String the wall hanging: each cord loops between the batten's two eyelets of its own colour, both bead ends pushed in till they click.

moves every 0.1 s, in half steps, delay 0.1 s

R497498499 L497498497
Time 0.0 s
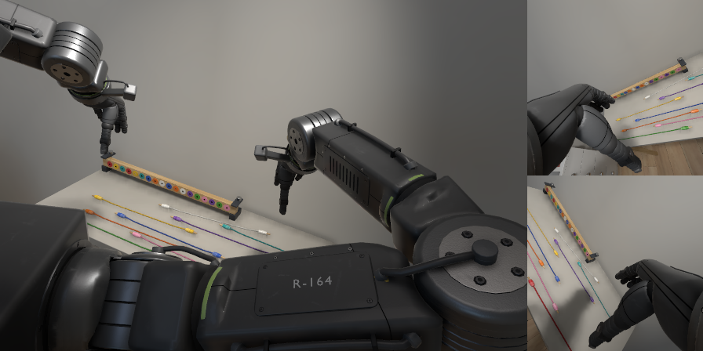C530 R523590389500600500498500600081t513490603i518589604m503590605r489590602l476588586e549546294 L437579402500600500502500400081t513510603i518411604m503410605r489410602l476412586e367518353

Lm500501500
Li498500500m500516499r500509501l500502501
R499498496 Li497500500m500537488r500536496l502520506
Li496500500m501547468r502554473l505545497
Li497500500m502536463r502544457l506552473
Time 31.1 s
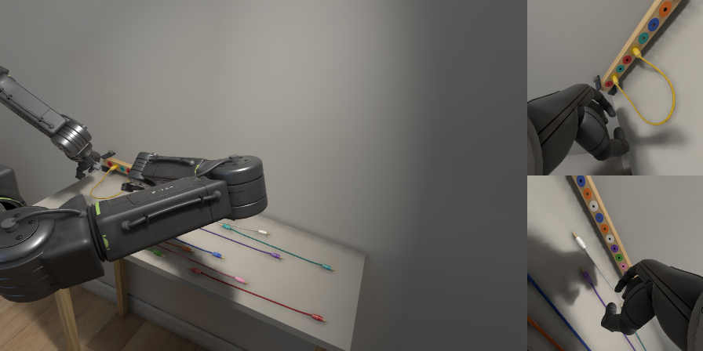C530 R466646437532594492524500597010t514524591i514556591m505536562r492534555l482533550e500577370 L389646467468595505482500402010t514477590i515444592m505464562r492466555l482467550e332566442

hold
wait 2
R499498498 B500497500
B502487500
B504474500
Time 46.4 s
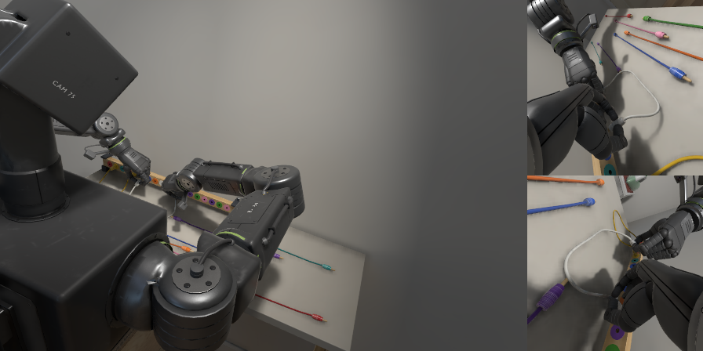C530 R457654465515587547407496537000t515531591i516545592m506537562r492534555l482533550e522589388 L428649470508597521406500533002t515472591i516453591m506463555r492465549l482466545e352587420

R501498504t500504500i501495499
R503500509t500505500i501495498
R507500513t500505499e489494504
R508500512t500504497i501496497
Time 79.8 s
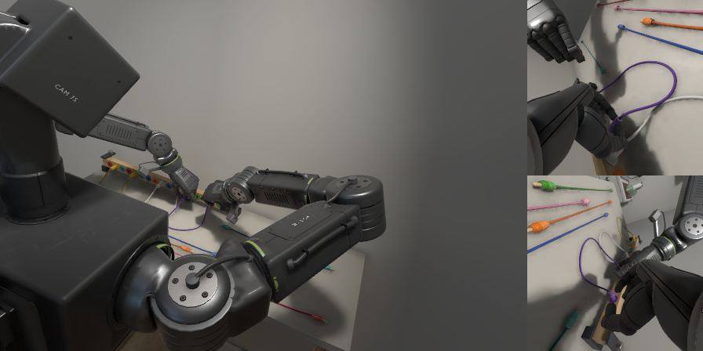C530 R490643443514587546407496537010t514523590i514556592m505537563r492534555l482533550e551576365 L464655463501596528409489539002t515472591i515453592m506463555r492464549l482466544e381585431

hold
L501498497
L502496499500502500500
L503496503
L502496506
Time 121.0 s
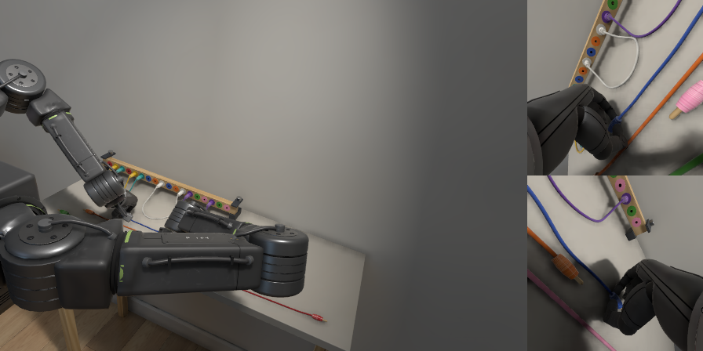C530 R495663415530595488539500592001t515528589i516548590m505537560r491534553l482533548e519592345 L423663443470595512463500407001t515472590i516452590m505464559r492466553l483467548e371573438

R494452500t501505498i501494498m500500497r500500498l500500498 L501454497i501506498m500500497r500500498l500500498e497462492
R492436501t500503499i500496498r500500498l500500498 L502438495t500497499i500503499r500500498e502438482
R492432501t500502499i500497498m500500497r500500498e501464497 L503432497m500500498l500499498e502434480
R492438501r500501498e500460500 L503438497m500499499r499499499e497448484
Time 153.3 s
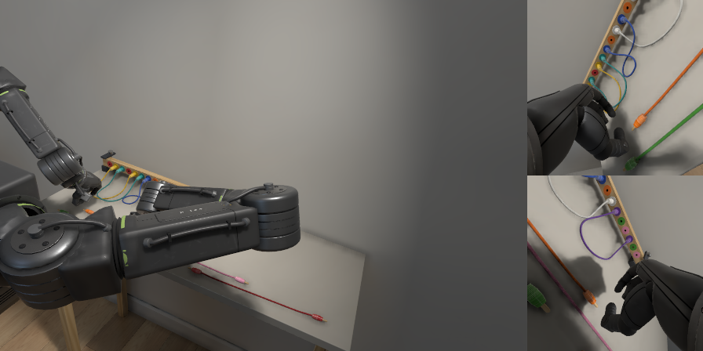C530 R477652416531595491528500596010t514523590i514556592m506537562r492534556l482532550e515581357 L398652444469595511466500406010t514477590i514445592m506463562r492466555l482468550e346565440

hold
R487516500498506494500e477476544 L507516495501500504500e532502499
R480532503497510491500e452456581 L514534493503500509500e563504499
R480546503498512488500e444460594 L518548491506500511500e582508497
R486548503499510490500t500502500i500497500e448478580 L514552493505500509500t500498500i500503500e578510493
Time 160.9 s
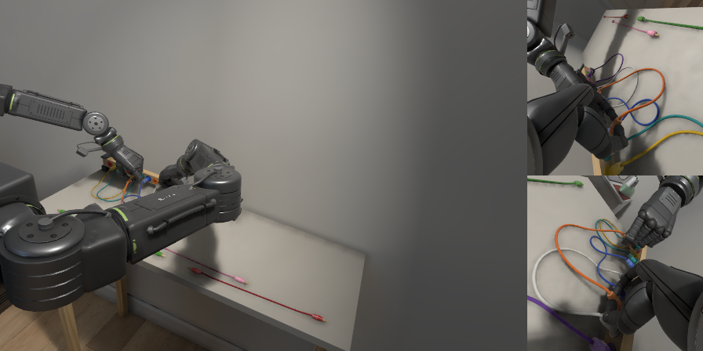C530 R452654471504599516407498537001t516528590i516547591m506538553r491536547l482535543e491595388 L422649472508597521406500534002t515473591i515453592m506463555r492465549l482466544e333585442

R510506509
hold
hold
hold
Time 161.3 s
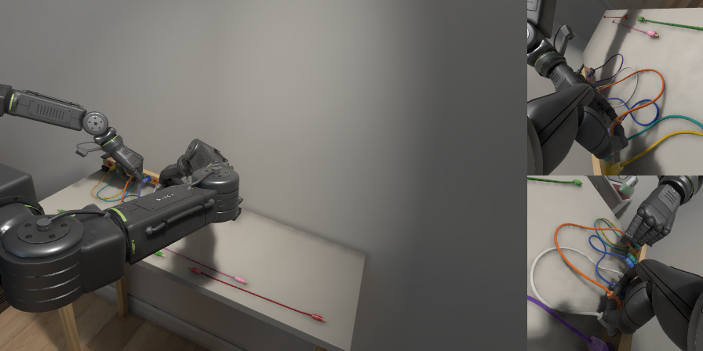C530 R452654471504599516407498537001t516529590i516547591m506538553r491536547l482535543e491595389 L421649472508597521406500534002t515473591i515453592m506463555r492465549l482466544e333585442

hold
hold
hold
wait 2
R504506501t499514492i503486491
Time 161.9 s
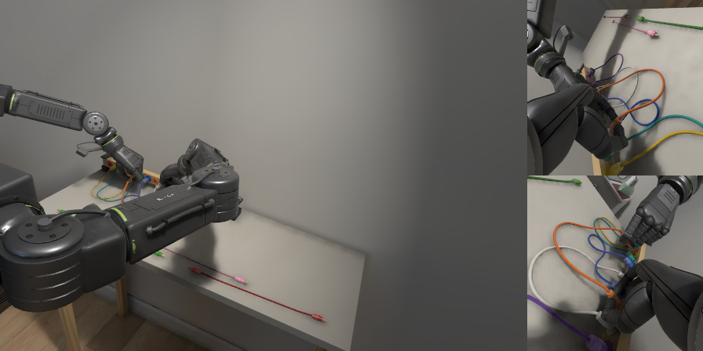C530 R452654472504599516407498537001t517529590i516547592m506538553r491536547l482535543e490595389 L422649472508597521406500534002t515473591i515453592m506463555r492465549l482466544e333585442

R503506497t500504498i501495498
Rt500499500i500501500
R503506497t500498500 Lt499496498
R502506493508500497500t500498500i500502500
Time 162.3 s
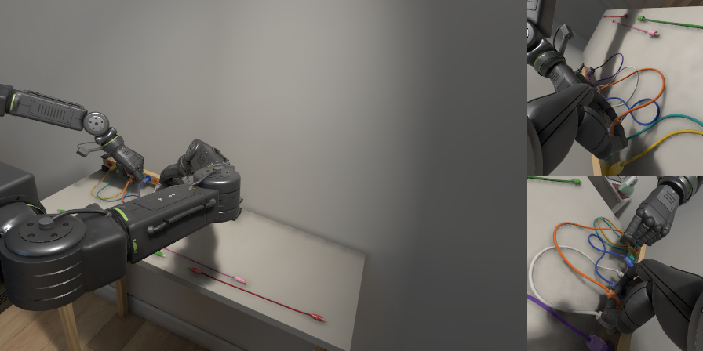C530 R452654472504599516407498537002t518528590i516548592m506538553r491536547l482535543e491595389 L422650472508597521406500534002t515473591i515453592m506463555r492465549l482466544e333585442

R500506489517500494500t500497500i500503500e521488482
R498504482525500491500t500495500i499505500e532480472
R493504473530502489500t500494501e536476470
R491502469532502489500i499504500
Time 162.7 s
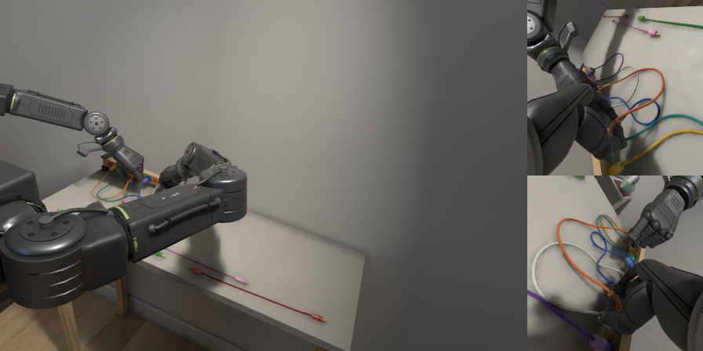C530 R452654471508596525407498537006t517526589i515551591m506538553r491536547l482535543e494593386 L422649472508597521406500534002t514473591i515453592m506463555r492465549l482466544e333585442

R492500471531500491500t501496501
R493498479521500495500t501498501
Rt499502500m500499503r500500501l500500501
Rt498503500m500500505r500498505l501498505
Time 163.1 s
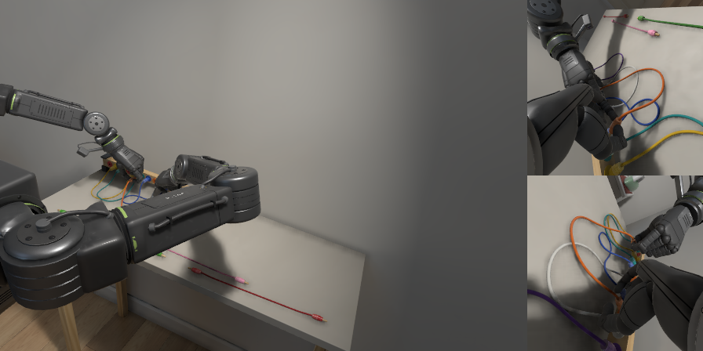C530 R451654467513591540407497538012t518521590i515554591m506538553r491536547l482535543e500589381 L422649472508597521406500534002t514473591i515453592m506463555r492465549l482466544e333585442

R499498496m500500506r500499503l500499504
Rt498502500m500500505r500498505l501498503
Rm499500504r500500503l501499502
Rm499500503l501499502
R497498499504500499500t500504500i501495500m500500502r500499503l500500503
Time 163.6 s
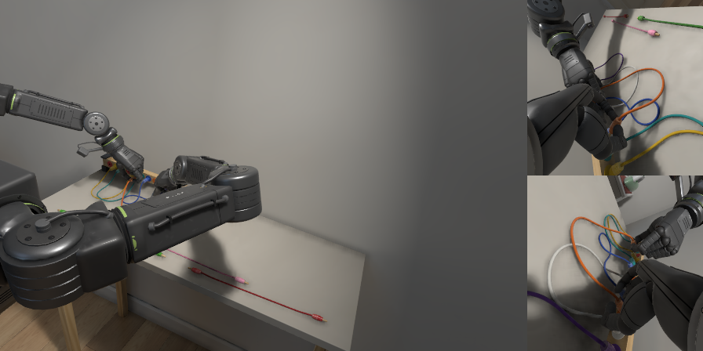C530 R451654467513590541407496538009t515524590i515554591m506537560r492534553l482533547e500588381 L422649472508597521406500534002t514473591i515453592m506463555r492465549l482466544e333585442

R495496498511498496500t500504500
R494494496513498495500
Ri500495500
Rt500501500i500495500
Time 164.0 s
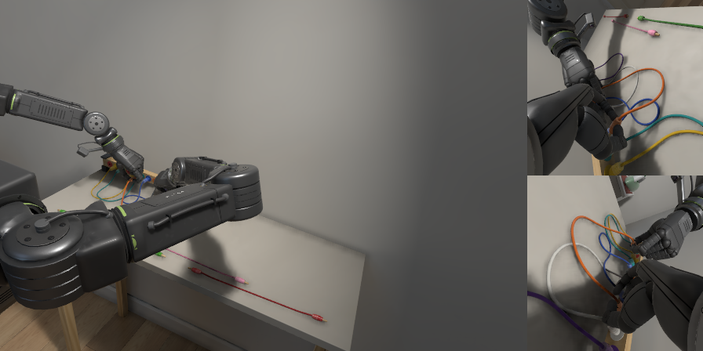C530 R451654467514588545407496537003t515528590i516550591m505537562r492533555l482533550e500587381 L422649472508597521406500534002t514473591i515453592m506463555r492465549l482466544e333585442

R498498501502500499500t499502500
R501498502t500503500i501495500
R501500504t500504500i501496500
R501502502t500504500i501496499
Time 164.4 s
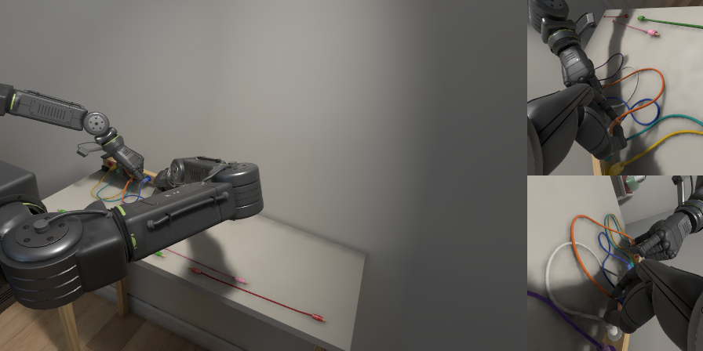C530 R451653467515587546407496537000t514530591i516545592m506537562r492533555l482533550e500586381 L422649472508597521406500534002t514473591i515453592m506463555r492465549l482466544e333585442

R500504500t500505500i501495499
R499504498t500505499i500495498
R499504498t500505497i500496497
R500504500t501512492i502490492m500500498r500500498l500500498
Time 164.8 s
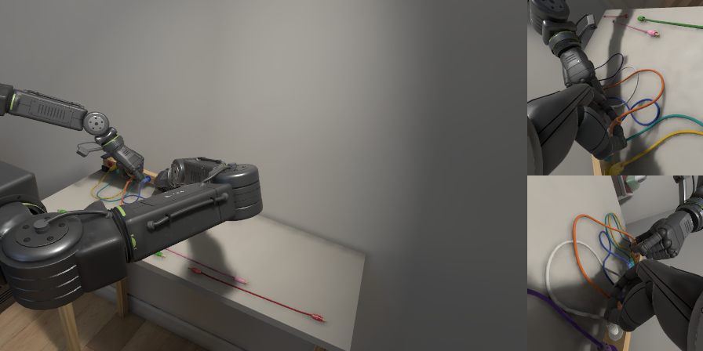C530 R451654468515587546407496537000t515531592i517543593m506537562r492533555l482533550e500587381 L422649472508597521406500534002t514473591i515453592m506463555r492465549l482466544e333585442

Rt503518488i504485488m500500497l501500498
R501500504t502516489r500500497
R503498508t502517489m500500497l501500498
R504498511i503485489r500500498
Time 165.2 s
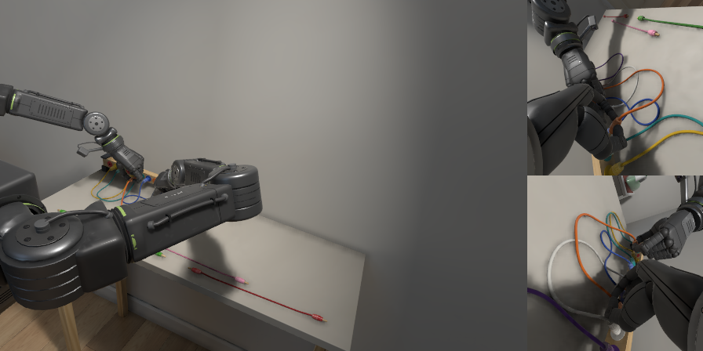C530 R451655468515587546407496537000t515532590i516542591m506537559r492533553l483533548e500587381 L422649472508597521406500534002t514473591i515453592m506463555r492465549l482466544e333585442

R505500513t502516490m500500497r500500498l500500498
R505500515r500500498l500500498
R507500519m500500497r500500498 L500500500
R506500517r500500498l500501498
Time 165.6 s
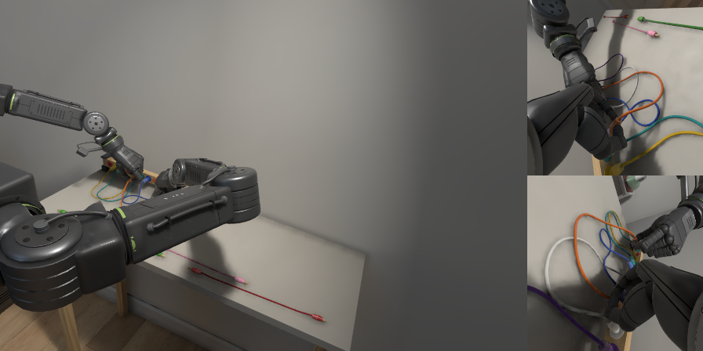C530 R452655469515587546407496537000t516533590i517541590m506537556r492533551l482533546e499589381 L422649472508597521406500534002t514473591i515453592m506463555r492465549l482466544e333585442

Rm500500498r500501498
R507500513m500501498l500501498
Rr500501499
Rr500501499l500501499
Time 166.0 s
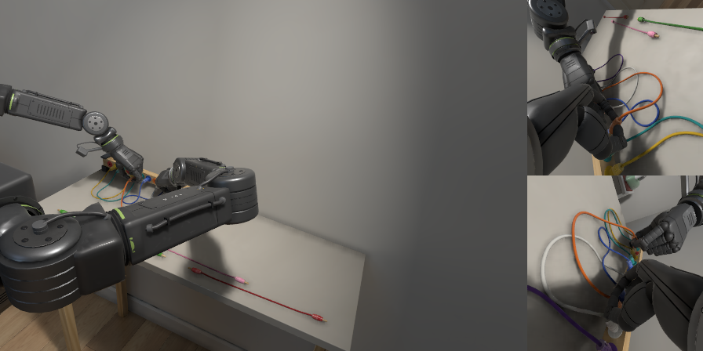C530 R451655470515587546407496537000t516533590i517541590m506538553r492534548l482534543e499589382 L422649471508597521406500534002t514473591i515453592m506463555r492465549l482466544e333585442

hold
R506500511
R503500503t500511494i501492494m500499502r500500501l500500501
R501500496t499499499i499504499m500498506r499501504l500499503
R499496490t499491501i498513501m500499506r500499504l500499504
R497488484t499490501i498513500m500500505l500499503 L504500499
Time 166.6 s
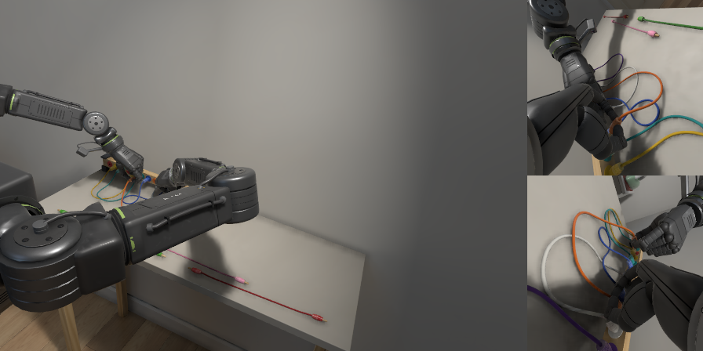C530 R452655470515587546407496537000t516532590i517544591m506537555r492535549l482534544e499589382 L422649472508597521406500534002t514473591i515453592m506463555r492465549l482466544e333585442

R505468473t498489501i498512501r500498503e514470485 L518500496500502500500
R516448460m499500503l500500501 L532502495499504498500
R528442448t500499500i500501500r500500502l500500501 L545508501499508498500
R536450439i500498500m500500502l500500501 L552518509499508498500
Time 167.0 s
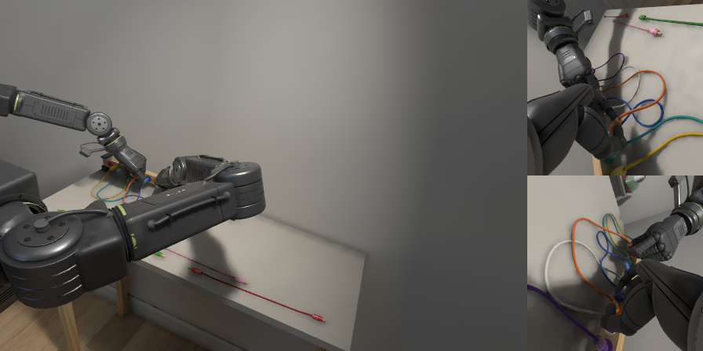C530 R453651466515587547407496537013t514522590i514557591m505537560r492533553l482533547e502584379 L424650472508597521406500535002t514473591i515453592m506463555r492465549l482466544e335585443

R534466441r500500501l500500501 L548520515499508498500t501496498i501505497
R529478449t500501500r500501501l501499502 L538520512t501495498
R518488466 L522512509t501494498i501506496m500499499r500499499l500499499
Rl501500501 L510504503t501493497
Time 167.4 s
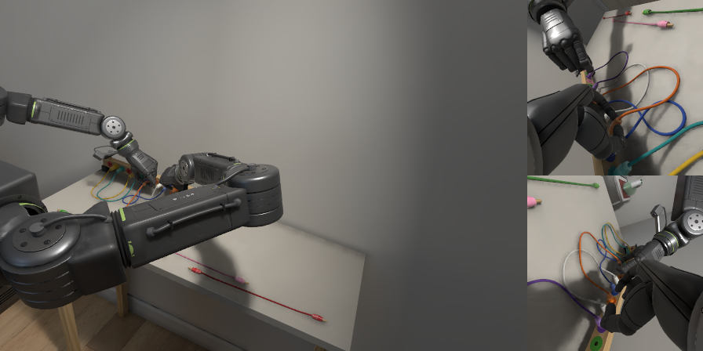C530 R458644457515587547407496537011t515523590i514556591m505537562r492533555l482533549e509580369 L432653474510598519408501539002t514473591i515453592m506463555r492465549l482466544e344590443

Lt501496498i501504497
Lt500496499
Li501504498m500500501l501501501
Lr500500501
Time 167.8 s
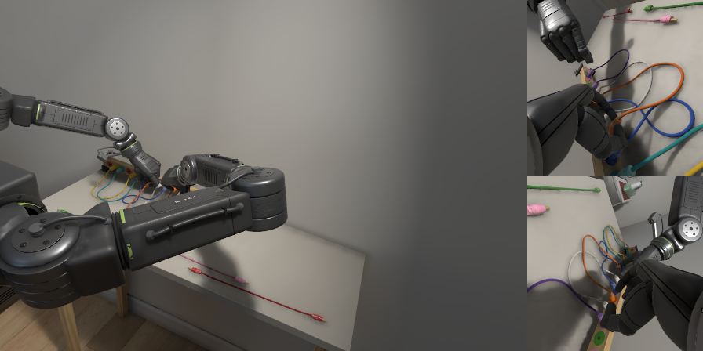C530 R460643455515587546407496537010t515523590i514556591m505537562r492534555l482533550e510580367 L434654475510598519408502540002t515472591i516453591m506462554r492464548l482465544e346591443

L499498498500502500500m500501501
L500498500499506498500
L503498501
L503498503
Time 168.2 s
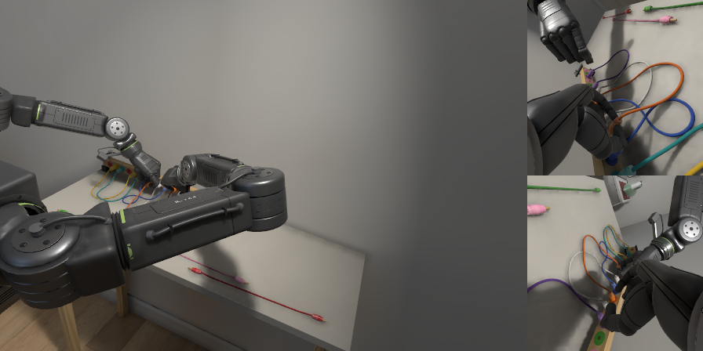C530 R460643455515587546407496537010t515523590i514556591m505537562r492534555l482533550e510580367 L434654475510598519409502541002t514472591i516453592m506463555r492464549l482466545e346592443

L504498505
L503498508
hold
hold
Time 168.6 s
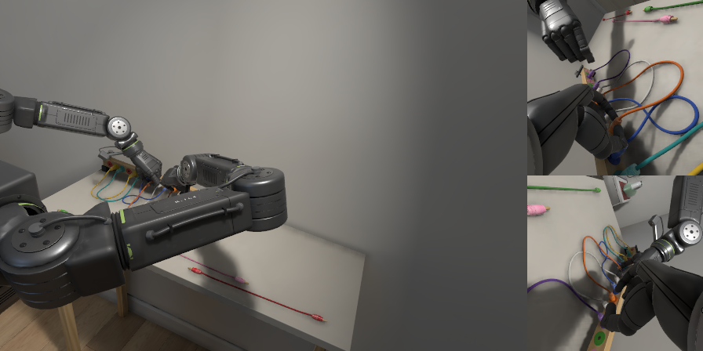C530 R460643455515587546407496537010t515523590i514556591m505537562r492534555l482533550e510580367 L435654476511598519409502542002t514472591i516453592m506463555r492464549l482466545e347593443

hold
L500500500t501495498i501505497
Lt501494497i501506496m500499499r500500499l500499499
Lt501493497m500499498r500500498
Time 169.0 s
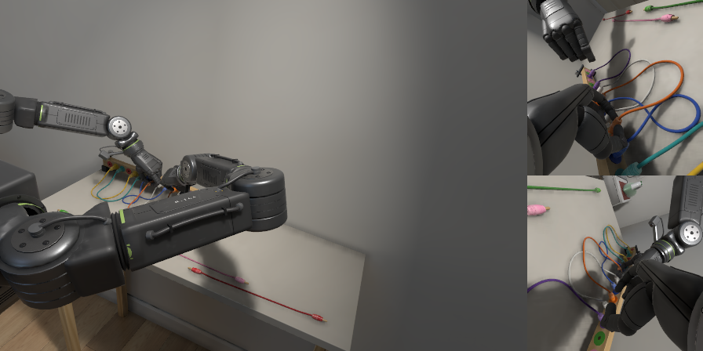C530 R460643455515587546407496537010t515523590i514556591m505537562r492534555l482533550e510580367 L435654476511598519409502542002t515473591i516453591m506463555r492464549l482466545e348593443

Li501507497
Lt500492496i501507496l500500499
Li501508496
L498500501t501489495i501510494
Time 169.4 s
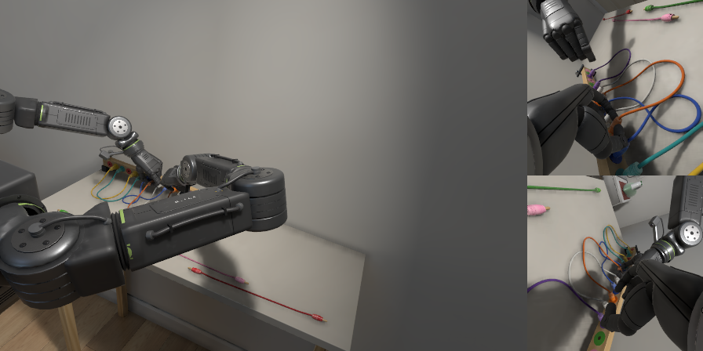C530 R460643455515587546407496537010t515523590i514556591m505537562r492534555l482533550e510580367 L435654476511598519409502542002t515472591i516453591m506462553r492464547l482465543e348593443

L499500503500498500500t502484492i503514491
L499502504500496500500t502483490i503516489
L500502506500494500500t501486493i501513492
L501504508500492500500t502485492i503514490
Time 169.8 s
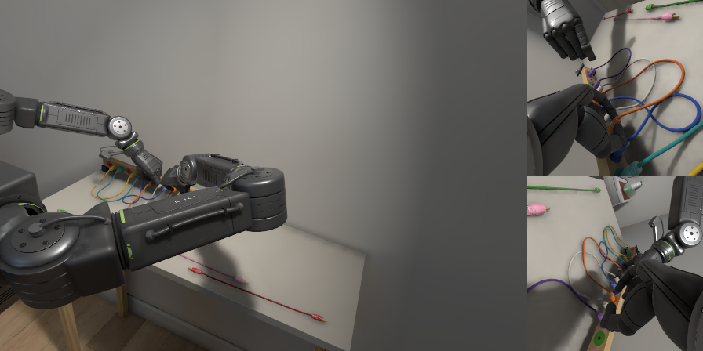C530 R460643455515587546407496537010t515523590i514556591m505537562r492534555l482533550e510580367 L435654477511598519409502541001t515471590i516454591m506462553r492464547l482465543e348593443

L501504508t502483491i504516488
L501504508t502481489i504518486
L501504510500498500500t503481488
L501504510
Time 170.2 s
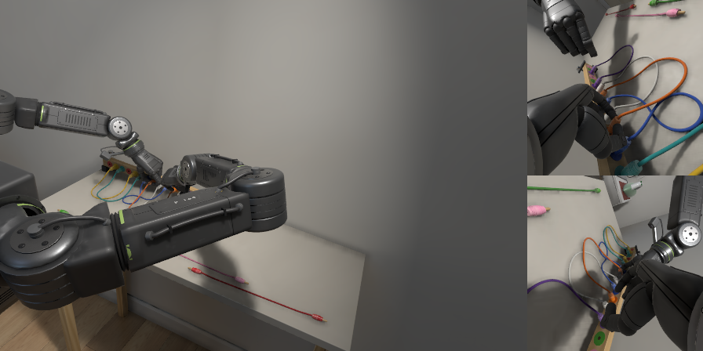C530 R460643455515587546407496537010t515523590i514556591m505537562r492534555l482533550e510580367 L435654477510598519408502538000t515471590i516454591m506462553r492464547l482465543e349593443

Lt503481489
hold
hold
hold
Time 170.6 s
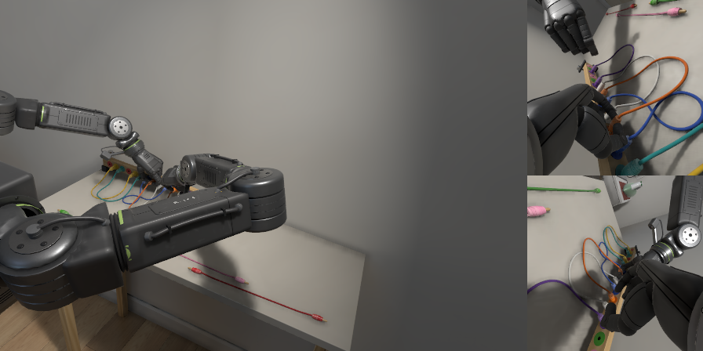C530 R459643455515587546407496537010t515523590i514556591m505537562r492534555l482533550e510580367 L435654478511598519408503538000t516471590i516454591m506462553r492464547l482465543e349594443

hold
hold
hold
Li504518485
Lt501484492i503516488
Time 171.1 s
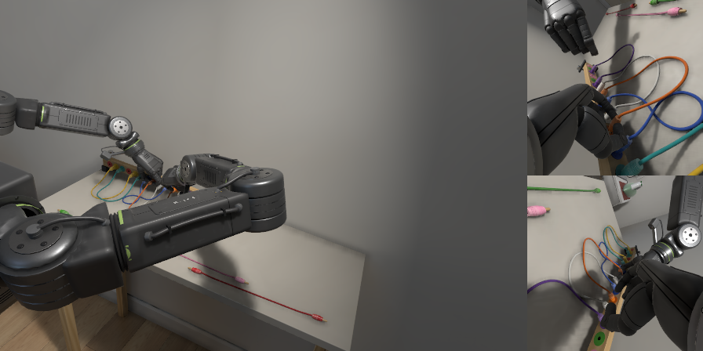C530 R459643455515587546407496537010t515523590i514556591m505537562r492534555l482533550e510580367 L435654478511598519408503538000t516471590i516454591m506462553r492464547l482465543e349594443

L499504504t500493497i501508496
L498504501t500501500i500500501
L497504499i500499500
Lt500501500i500498500
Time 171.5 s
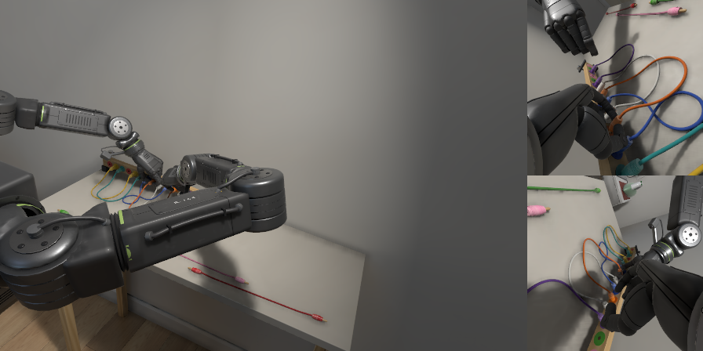C530 R460643455515587546407496537010t515523590i514556591m505537562r492534555l482533550e510580367 L435654478511598519408502538002t516472590i516453592m506462553r492464547l482465543e349593443

L495504498504498499500t500502500i500497500
L495504493511498496500t500504500i500495500e485486501
L492502488518500491500t500505500e471486502
Re499500503 L489502481522500490500i500495501
